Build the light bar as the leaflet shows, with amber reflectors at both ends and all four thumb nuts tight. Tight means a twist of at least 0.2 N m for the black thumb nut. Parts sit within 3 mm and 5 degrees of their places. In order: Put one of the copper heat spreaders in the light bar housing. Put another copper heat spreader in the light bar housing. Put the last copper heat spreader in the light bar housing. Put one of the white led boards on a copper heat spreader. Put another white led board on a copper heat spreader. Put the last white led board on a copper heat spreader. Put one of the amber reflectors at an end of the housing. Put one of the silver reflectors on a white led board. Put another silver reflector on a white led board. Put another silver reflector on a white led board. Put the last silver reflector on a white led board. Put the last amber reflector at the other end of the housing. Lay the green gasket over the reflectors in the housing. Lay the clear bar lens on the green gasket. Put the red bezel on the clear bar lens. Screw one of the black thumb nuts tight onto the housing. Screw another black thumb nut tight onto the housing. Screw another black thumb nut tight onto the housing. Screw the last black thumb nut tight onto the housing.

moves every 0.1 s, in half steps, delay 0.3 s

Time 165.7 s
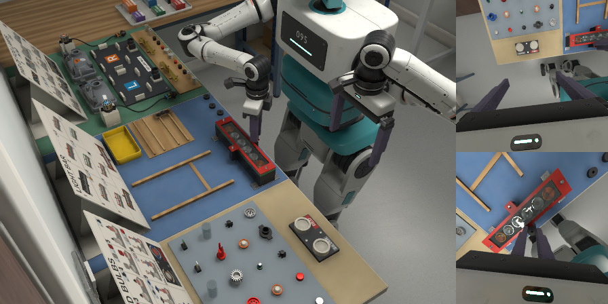C546 R517754514500600500533500594023e468698570 L571694443500600500449500586128e634661420

hold
R498484504500490500500
R495456509500472500500e486446499
R484442524502448500503e476424517
R471450549502424500500
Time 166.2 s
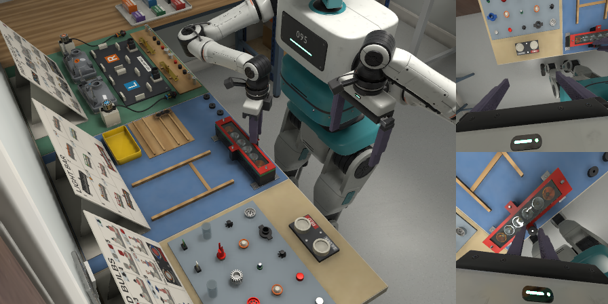C546 R517753513500600499533501594033e468697570 L571694443500600500449500586128e634661420

R459470569500408500500
R454494577500400500500
R455512575502396500500
R459522573502394502500
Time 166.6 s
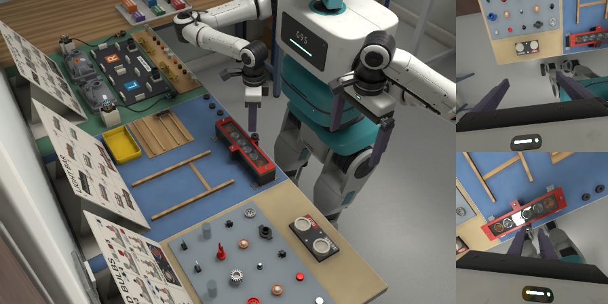C546 R512743521500600499488501599036e462686580 L571694443500600500449500586128e634661420

R459528569500394502500
R459532569500396500500
R459532569502396500500
R459534569502398502500e528490602
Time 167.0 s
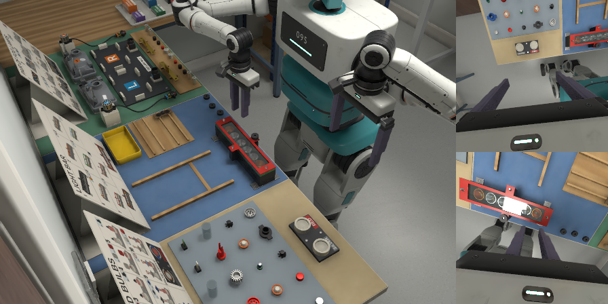C546 R502745537500600499421500562036e462686603 L571694443500600500449500586128e634661420

R459538569500402502500e538488597
R459546567500406502500e544492592
R466550558500420500500
R479546534502446500500
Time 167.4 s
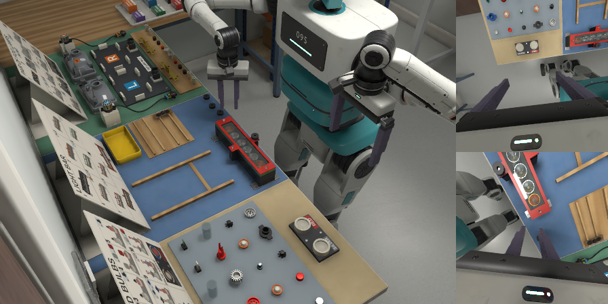C546 R493753552500600499401500490036e469685626 L571694443500600500449500586128e634661420

R491534515502470502500
R496516504500488502500
hold
R500500500500500500500
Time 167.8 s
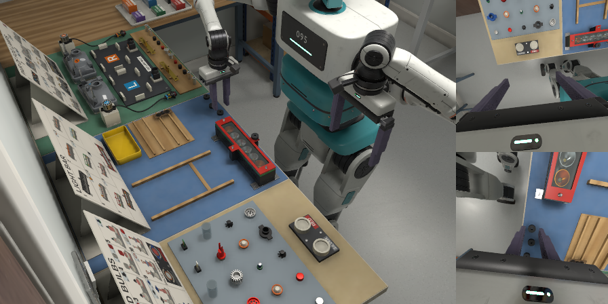C546 R487763562500600500418500443036e475686636 L571694443500600500449500586128e634661420

hold
R500508498
R500522500
R500530500
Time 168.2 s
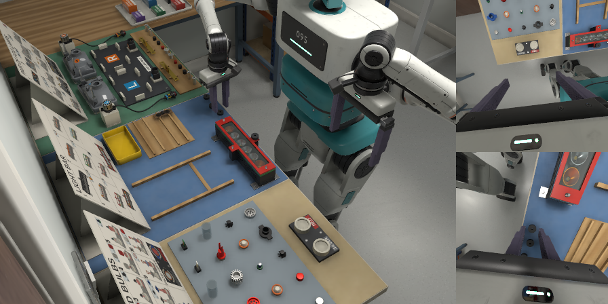C546 R487764563500600500420500440036e475686636 L571694443500600500449500586128e634661420

R500524500
R500514500
R500506500
R500502500500500500481
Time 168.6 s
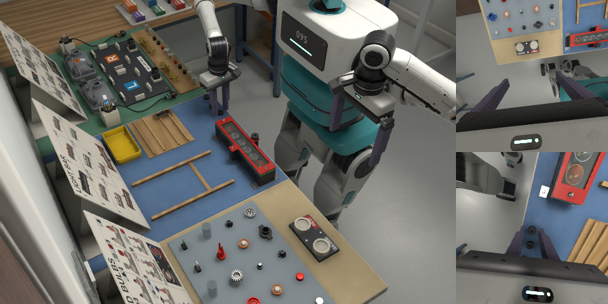C546 R487769563500600500420500440036e475688636 L571694443500600500449500586128e634661420

hold
hold
hold
hold
hold
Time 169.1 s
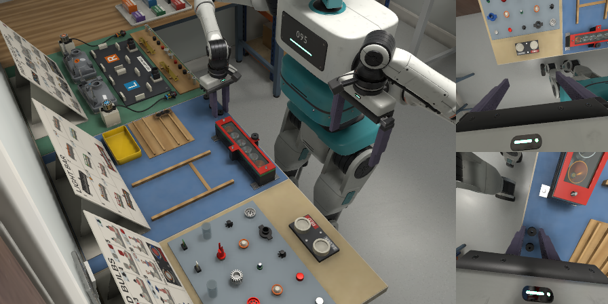C546 R487770563500600500420500440036e475688635 L571694443500600500449500586128e634661420

R500488500
R500460500
R501436494500488500490
R504424478500462500500
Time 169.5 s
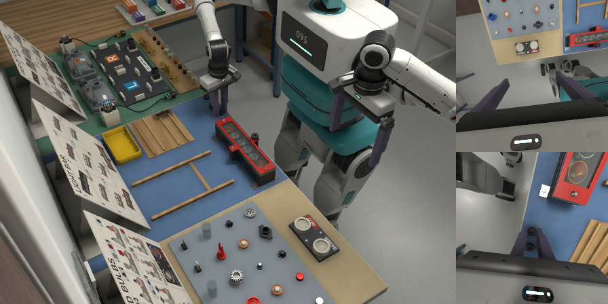C546 R487770563500600500420500440024e475688636 L571694443500600500449500586128e634661420

R508430457500434500500
R511446435502412500500e454484420
R514464420502400500500e451488398
R516478416500396500500e461494397
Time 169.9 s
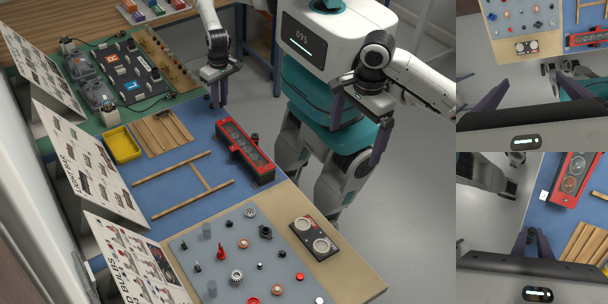C546 R488756559500600499433499426024e472683632 L571694443500600500449500586128e634661420

R516486418500396500500e470494405
R516488420498396500500
R516490422498396500500
R514490422498396500500
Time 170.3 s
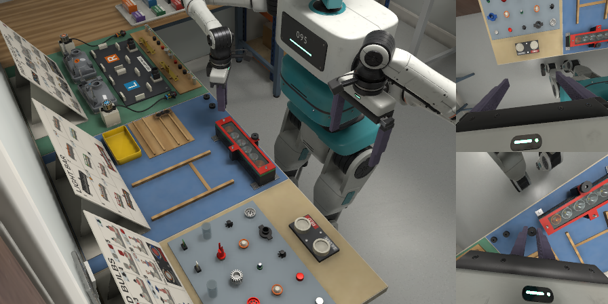C546 R491749542500600500502500400024e463681609 L571694443500600500449500586128e634661420

R514490420500396500500
R516490416500396500500
R515494414498400500500
R515502414498408500500
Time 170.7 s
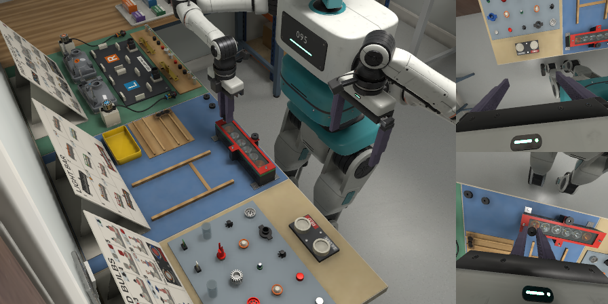C546 R494746525500600500572500431024e461680590 L571694443500600500449500586128e634661420

R513514428498424500500
R508528457498448500500
R504530481496472500500
R501518494
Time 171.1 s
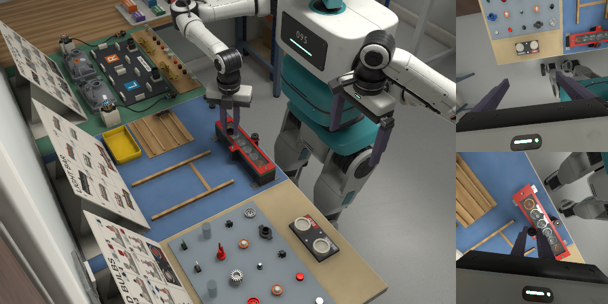C546 R498746507500600501600500496024e464680572 L571694443500600500449500586128e634661420

R500506500
hold
hold
hold
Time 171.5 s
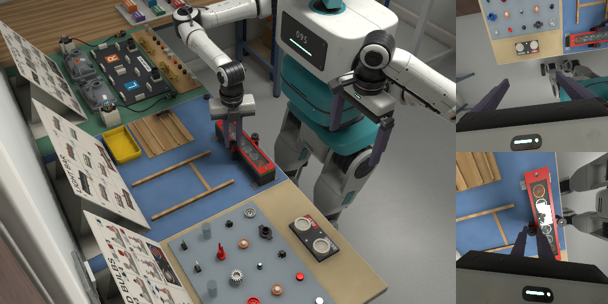C546 R498751502500600499599500515024e464682570 L571694443500600500449500586128e634661420

R500502502502500502500
R500506504
R500506502
R498506500
R498506500
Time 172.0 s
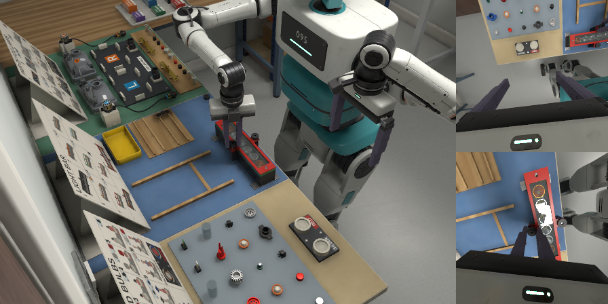C546 R498751503499600500599501515024e464682570 L571694443500600500449500586128e634661420

R500506500
R500506500
R500506500
R500508500
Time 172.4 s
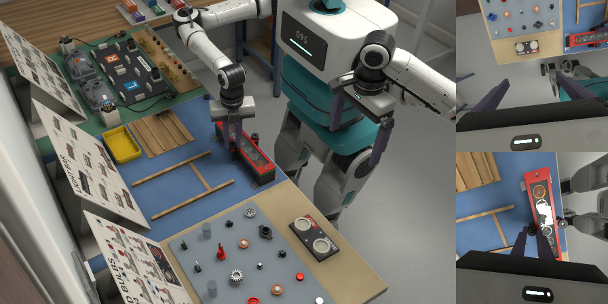C546 R498753503499600500599501514024e464683570 L571694443500600500449500586128e634661420

R500510500
hold
R500500500
hold
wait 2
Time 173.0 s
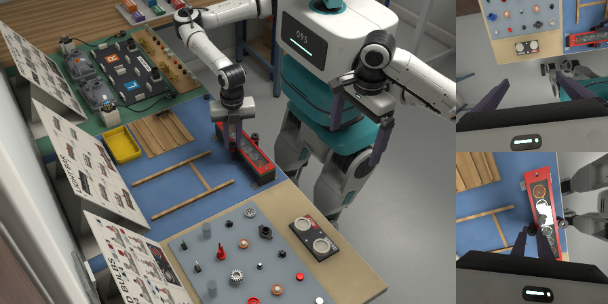C546 R498753503499600500599501514024e464683570 L571694443500600500449500586128e634661420

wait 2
R500500500500550500500
R500500500500600500500
R500500500500616500500
R500500500500616500500
